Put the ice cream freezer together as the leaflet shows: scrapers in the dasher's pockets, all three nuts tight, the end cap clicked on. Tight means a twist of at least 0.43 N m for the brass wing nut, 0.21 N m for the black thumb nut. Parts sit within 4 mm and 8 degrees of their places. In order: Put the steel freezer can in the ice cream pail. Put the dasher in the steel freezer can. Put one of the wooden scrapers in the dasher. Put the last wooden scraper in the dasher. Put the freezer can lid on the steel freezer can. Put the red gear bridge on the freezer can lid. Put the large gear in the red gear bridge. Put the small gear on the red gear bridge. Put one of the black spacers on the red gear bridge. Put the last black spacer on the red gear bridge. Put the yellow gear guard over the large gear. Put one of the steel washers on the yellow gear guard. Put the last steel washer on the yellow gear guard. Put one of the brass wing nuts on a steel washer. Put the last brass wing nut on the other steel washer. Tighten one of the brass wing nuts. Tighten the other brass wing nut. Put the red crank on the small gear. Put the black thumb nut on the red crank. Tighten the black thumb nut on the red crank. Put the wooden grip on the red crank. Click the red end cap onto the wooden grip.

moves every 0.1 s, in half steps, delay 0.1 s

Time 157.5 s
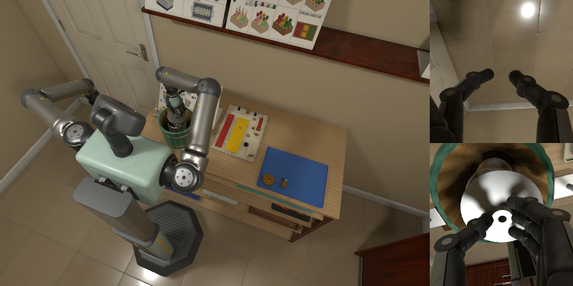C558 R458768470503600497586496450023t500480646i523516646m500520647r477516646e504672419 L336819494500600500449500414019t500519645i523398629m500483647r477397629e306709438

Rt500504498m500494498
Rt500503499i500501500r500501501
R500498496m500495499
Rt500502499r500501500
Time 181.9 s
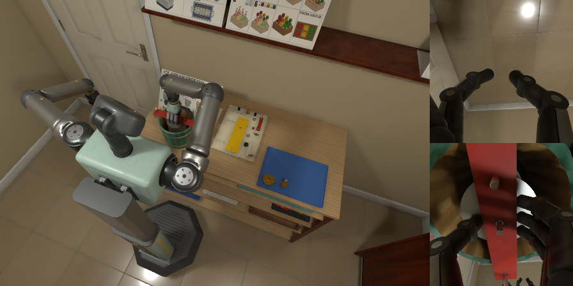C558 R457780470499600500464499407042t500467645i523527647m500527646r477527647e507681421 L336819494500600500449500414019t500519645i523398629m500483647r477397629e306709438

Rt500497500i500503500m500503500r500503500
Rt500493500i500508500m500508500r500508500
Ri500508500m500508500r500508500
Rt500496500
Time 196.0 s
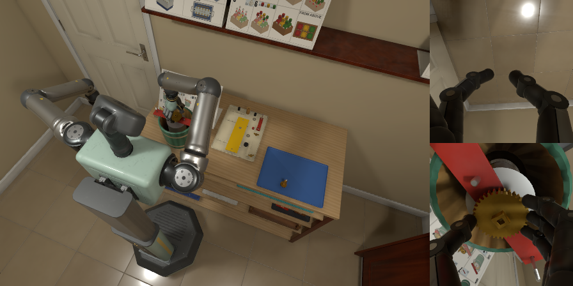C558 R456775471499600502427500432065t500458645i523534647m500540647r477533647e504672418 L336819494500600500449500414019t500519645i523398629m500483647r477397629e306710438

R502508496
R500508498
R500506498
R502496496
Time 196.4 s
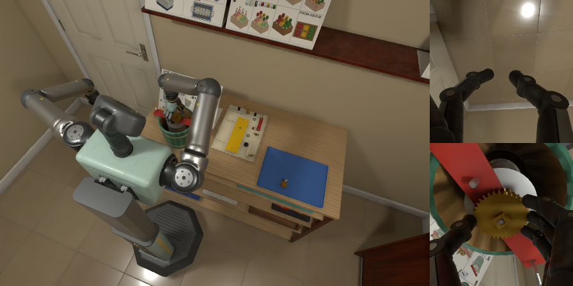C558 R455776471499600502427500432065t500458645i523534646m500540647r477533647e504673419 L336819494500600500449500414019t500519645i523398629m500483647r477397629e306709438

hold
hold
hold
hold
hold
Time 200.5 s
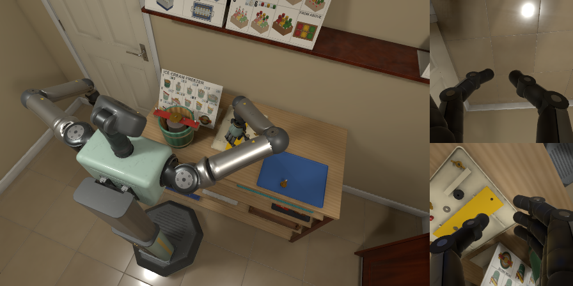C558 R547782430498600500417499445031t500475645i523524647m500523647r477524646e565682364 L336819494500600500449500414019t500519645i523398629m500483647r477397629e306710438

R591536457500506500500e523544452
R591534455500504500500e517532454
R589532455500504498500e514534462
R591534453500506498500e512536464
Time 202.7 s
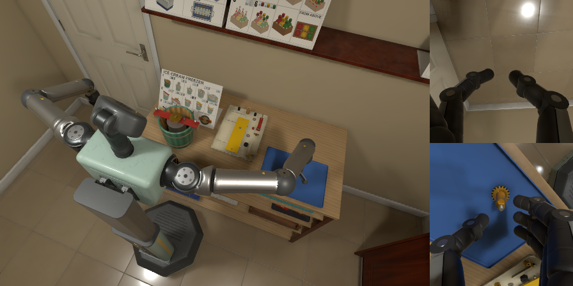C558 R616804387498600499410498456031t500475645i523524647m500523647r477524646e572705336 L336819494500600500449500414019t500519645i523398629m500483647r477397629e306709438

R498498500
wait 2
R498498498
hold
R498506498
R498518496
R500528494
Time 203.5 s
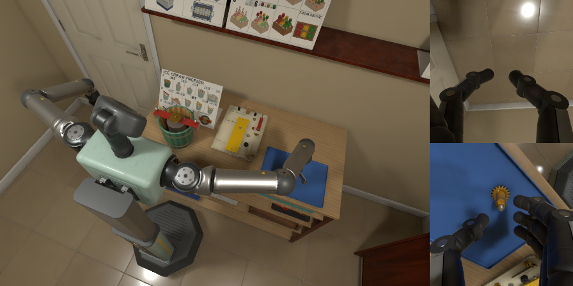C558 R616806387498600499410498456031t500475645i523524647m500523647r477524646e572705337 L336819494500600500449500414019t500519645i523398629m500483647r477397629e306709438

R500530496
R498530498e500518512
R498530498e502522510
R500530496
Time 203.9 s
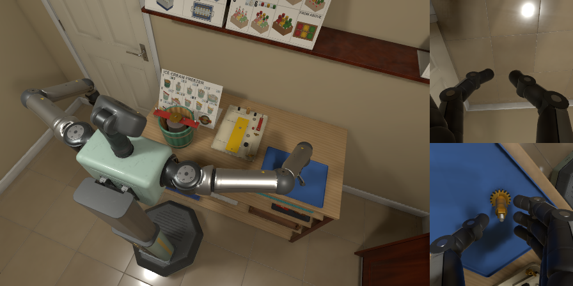C558 R616813386498600499410498456031t500475645i523524647m500523647r477524646e572709338 L336819494500600500449500414019t500519645i523398629m500483647r477397629e306709438

R500528498
R498522498
hold
R498500498500500500500
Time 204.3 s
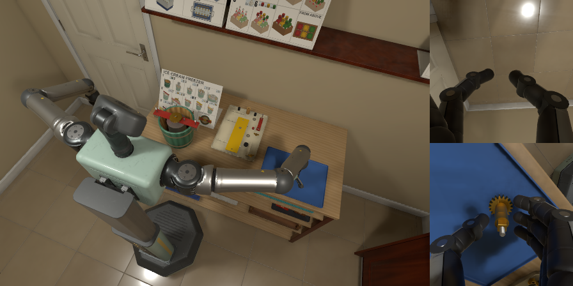C558 R616818386498600499410498456031t500475645i523524647m500523647r477524646e572711340 L337819494500600500449500414019t500519645i523398629m500483647r477397629e306709438

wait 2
Rt500504500i500497500m500496500r500497500
Rt500508500i500493500m500493500r500494500
Rt500511500i500490500m500490500r500490500
Rt500506500i500495500m500494500r500490500
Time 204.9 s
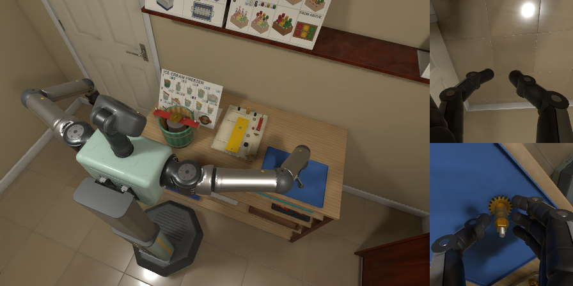C558 R616818386498600499410498456020t500480645i523518647m500518647r477519646e572711340 L336819494500600500449500414019t500519645i523398629m500483647r477397629e306709438

Rt500506500i500495500m500494500r500495500
Rt500502499i500499500m500499499r500501500
Rt500506497i500498499m500497498r500500499
Rt500509496i500497499m500495498r500498499
Rt500511495i500496498m500493497r500496498
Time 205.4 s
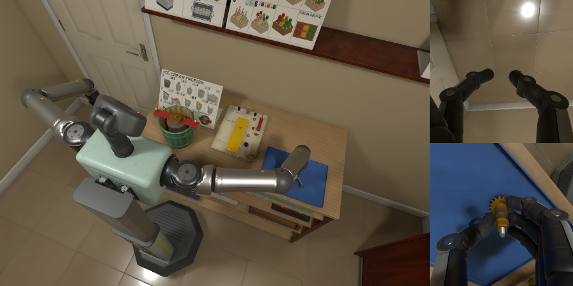C558 R616818386498600499410498456014t500484645i523514646m500516647r477515646e572711340 L337819494500600500449500414019t500519645i523398629m500483647r477397629e306709438

Rt500509497m500492498r500497499
Rm500491497r500498499
Rm500490497
Ri500499500r500499500
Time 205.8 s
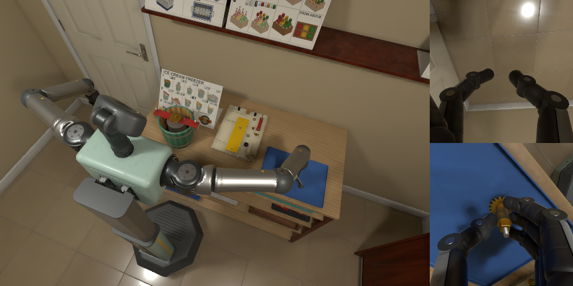C558 R616818386498600499410498456013t500486644i523511645m500517647r477511645e572711340 L336819494500600500449500414019t500519645i523398629m500483647r477397629e306709438

hold
hold
R488476512500502500500
R474452526500504500500
R455444545500508500500i500499500m500488496r500499500
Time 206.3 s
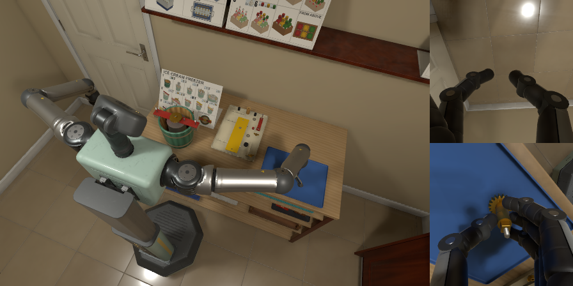C558 R614813389498600499409498458013t500487644i523510645m500517647r477511645e572709339 L337819494499600500449500414019t500519645i523398629m500483647r477397629e306709438

R439446559500512500500
R433446569500512500500
R431450569500512500500
R431454565500512500500
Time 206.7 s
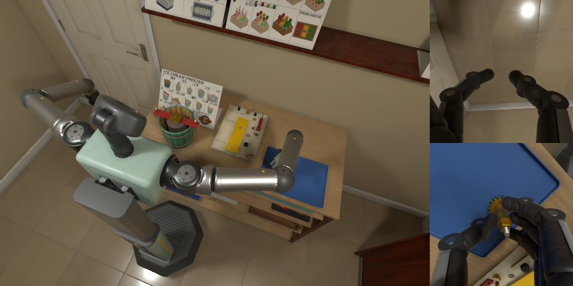C558 R600802404498600499406498466013t500486644i523509645m500517647r477510645e572706341 L336819494500600500449500414019t500519645i523398629m500483647r477397629e306709438

R427454565500510502500e497478540
R427458563500510502500e497478546
R423458565500512500500e495472550
R421462563500512500500e491468558
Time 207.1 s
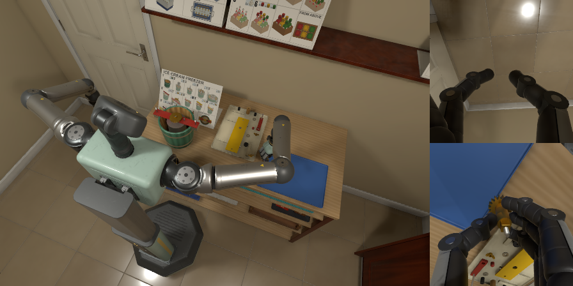C558 R583793419498600500403498474013t500486644i523509645m500517647r477510645e571701350 L337819494500600501449500414019t500519645i523398629m500483647r477397629e306709438

R423466563500512500500e487466562
R421466561500512500500e485468560
R417466561500510502500e481466564
R415468559500510502500e477466566
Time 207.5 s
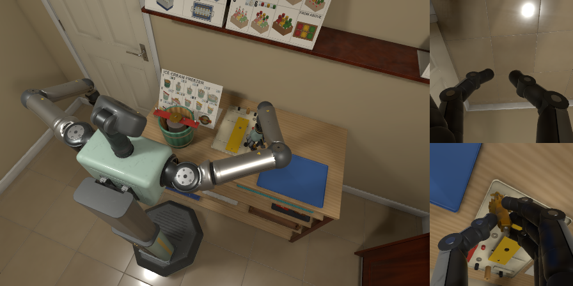C558 R566786433498600499402498483013t500486644i523509645m500517647r477510645e568694363 L336819494500600500449500414019t500519645i523398629m500483647r477397629e306710438

R417470557500512500500e475474564
R415472555502512500500e469472568
R415472553502512500500e465466564
R413470553500512502500e463472564
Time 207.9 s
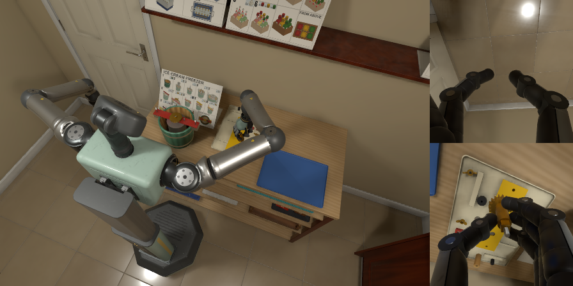C558 R547780446498600500400498492013t500486644i523509645m500517647r477510645e562686376 L336819494500600500449500414019t500519645i523398629m500483647r477397629e306710438

R413470551500512502500e459480567
R413470549500510500500e453470563
R413470549502510500500e447470563
R413468545502512500500e449480559
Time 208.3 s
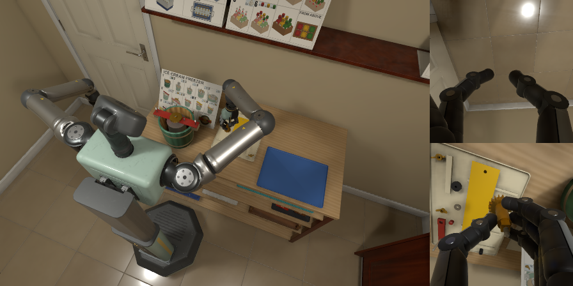C558 R527774458498600500400498501013t500486644i523509645m500517647r477510645e551680390 L336819494500600500449500414019t500519645i523398629m500483647r477397629e306710438

R411468541500512500500e443476557
R408468539500512502500e435470555
R406468537502510502500e435476551
R406468531502510500500
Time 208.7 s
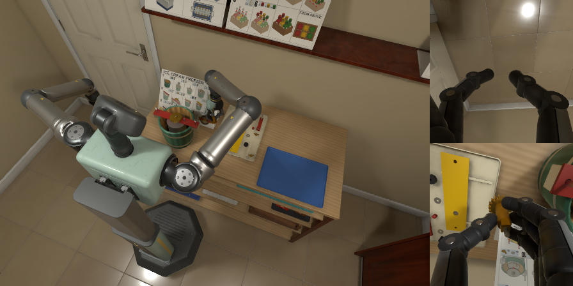C558 R506767467497600501400497509013t500486644i523509645m500517647r477510645e538675401 L336819494500600500449500414019t500519645i523398629m500483647r477397629e306710437

R404468527500512500500m500487495e431482545
R402474519500512500500e426476539
R400476513502512500500e430484535
R404480503502510502500e440494531
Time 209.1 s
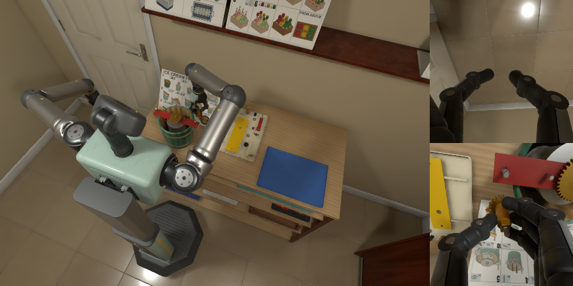C558 R484762473498600501402498519013t500486644i523509645m500517647r477510645e524670410 L336819494500600500449500414019t500519645i523398629m500483647r477397629e306710438

R414484497500508502500
R442490493500506502500
R470496492
R490498494502502500500
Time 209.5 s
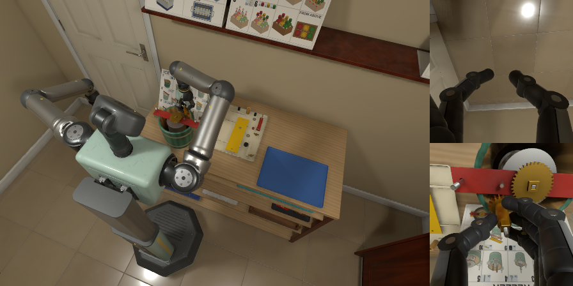C558 R470760472497600501403497523013t500486644i523509645m500517647r477510645e517670413 L336819494500600500449500414019t500519645i523398629m500483647r477397629e306710438

hold
hold
hold
hold
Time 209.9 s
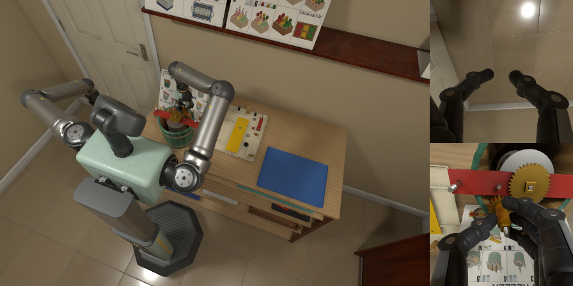C558 R470760472497600502403497524013t500486644i523509645m500517647r477510645e516670413 L336819494500600500448500414019t500519645i523398629m500483647r477397629e306710438

hold
R504498496
hold
Rt500506498
R502496496
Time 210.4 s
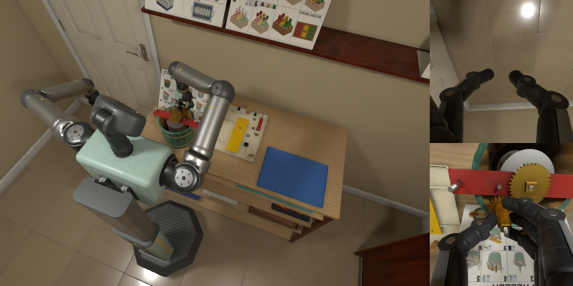C558 R470760472497600502403497524013t500486644i523509645m500517647r477510645e517670413 L336819494500600500449500414019t500519645i523398629m500483647r477397629e306710438

hold
hold
R500504470500496510500
R497510448500494516500
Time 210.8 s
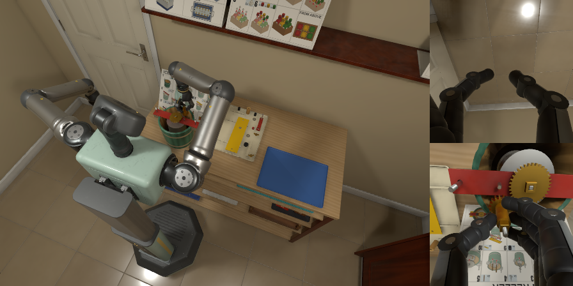C558 R470760470495600501403494522013t500486645i523509645m500517647r477510645e520671412 L336819494500600500449500414019t500519645i523398629m500483647r477397629e306710437

R502508462500496512500
R502500484
hold
hold
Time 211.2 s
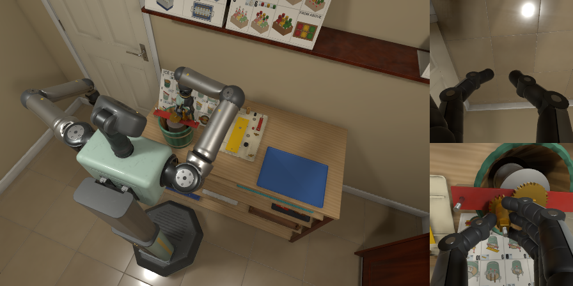C558 R470762465489599501403489521013t500486645i523509645m500517647r477510645e526673410 L336819494500600500449500414019t500519645i523398629m500483647r477397629e306710438

hold
hold
R506498496
hold
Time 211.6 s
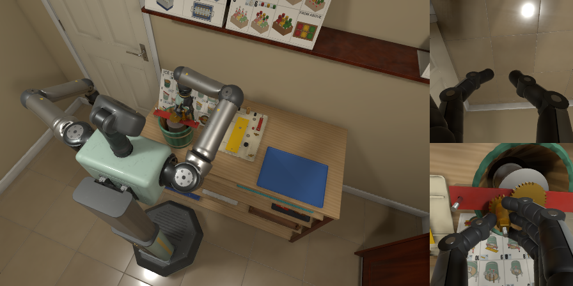C558 R469762465489599501403489521013t500486645i523509645m500517647r477510645e526673410 L336819494500600500449500414019t500519645i523398629m500483647r477397629e306710438

hold
hold
hold
R502502496
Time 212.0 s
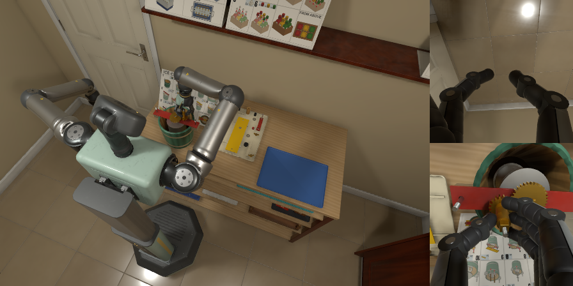C558 R470762465489599501403489521013t500486645i523509645m500517647r477510645e526673410 L336819494500600500449500414019t500519645i523398629m500483647r477397629e306710438

R502506496
R502508496
R502508496
R500510496
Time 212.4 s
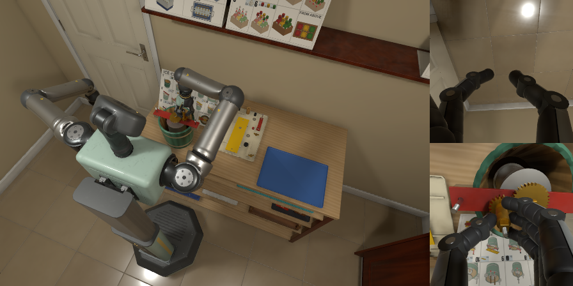C558 R470764465489599501403489521013t500486645i523509645m500516647r477510645e526674410 L336819494500600500449500414019t500519645i523398629m500483647r477397629e306710438

R500510498
R502508498
R502506496
R502508496
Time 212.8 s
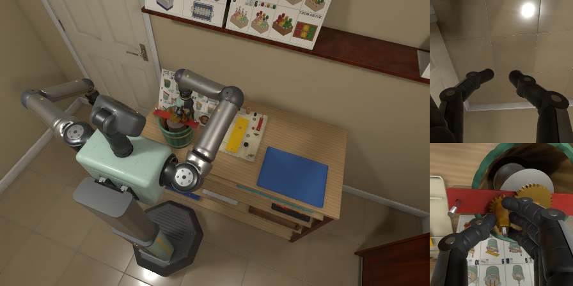C558 R470766465489599501403489521013t500486645i523509645m500516647r477510645e526675411 L336819494500600500449500414019t500519645i523398629m500483647r477397629e306710438

R502508496
R502508496
R502508496
R502498496
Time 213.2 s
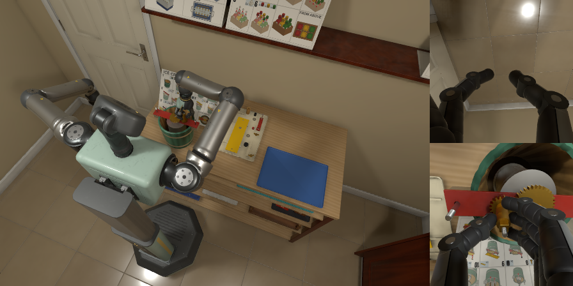C558 R469768465489599501403489521013t500486645i523509645m500517647r477510645e526677411 L336819494500600500449500414019t500519645i523398629m500483647r477397629e306710438

hold
hold
hold
hold
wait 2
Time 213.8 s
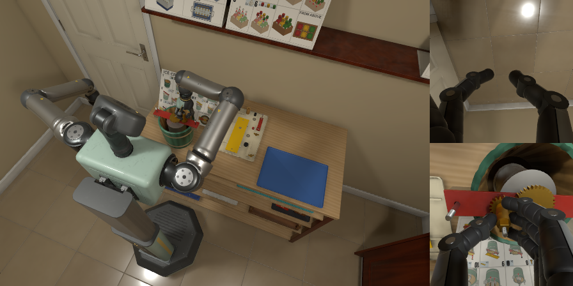C558 R470768465489599501403489521013t500486645i523509645m500517647r477510645e526676411 L336819494500600500449500414019t500519645i523398629m500483647r477397629e306710438

Rt500503499m500494498
Rt500499500m500500501
Ri500501500m500501500r500501500
Rt500499500
Rt500499500i500502500m500500499r500502500
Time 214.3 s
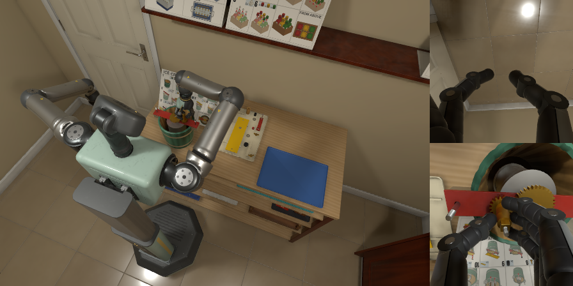C558 R470768465489599501403489521017t500485645i523510645m500519647r477510645e526676411 L336819494500600500449500414019t500519645i523398629m500483647r477397629e306710438

Rt500498500i500503500m500501499r500503500
Rt500494500i500506500m500504499r500506500
Rt500491500i500511501m500508499r500511501
Rt500492500i500510502
Rt500494500i500508502m500503500r500508502
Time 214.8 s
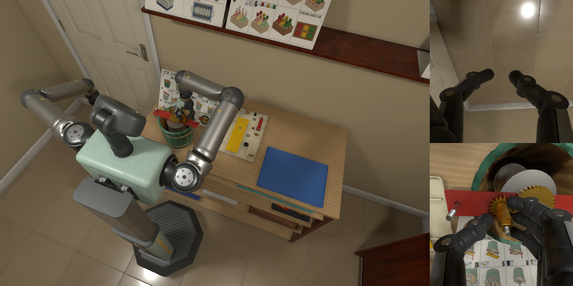C558 R470768465489599501403489521027t500479645i523517645m500524646r477518645e526676411 L336819494500600500449500414019t500519645i523398629m500483647r477397629e306710438

Rm500499500r500504501
hold
Rr500501500
Ri500501500
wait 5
R500498498
hold
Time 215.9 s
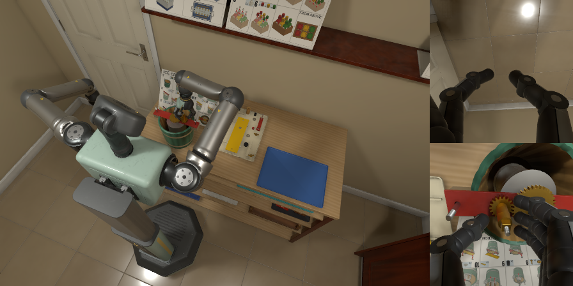C558 R470768465489599501403489521032t500475645i523524647m500524646r477524646e526676411 L336819494500600500449500414019t500519645i523398629m500483647r477397629e306710438

hold
R500494496
R500464496
R502430496
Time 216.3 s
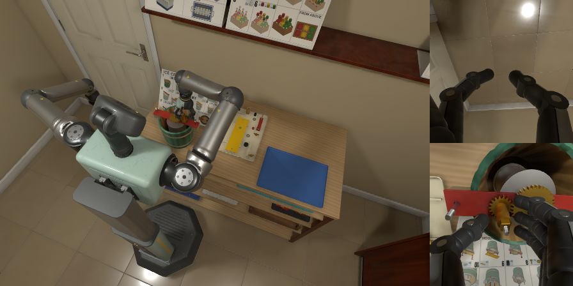C558 R469767465489599501403489521032t500475645i523524647m500524646r477524646e526675411 L336819494500600500449500414019t500519645i523398629m500483647r477397629e306710438

R502414498e484448482
R500418496e476438478
R500450496e480458486
R502484498
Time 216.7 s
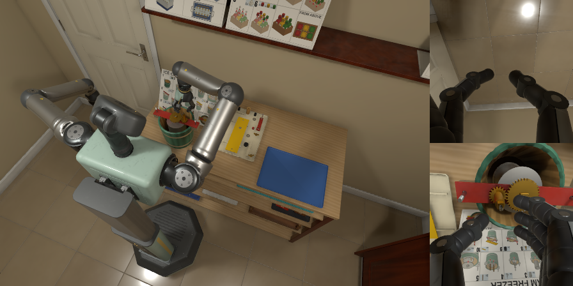C558 R469750465489599502403489520032t500475645i523524647m500524646r477524646e523664406 L336819494500600500449500414019t500519645i523398629m500483647r477397629e306709438

hold
hold
R502500496
hold
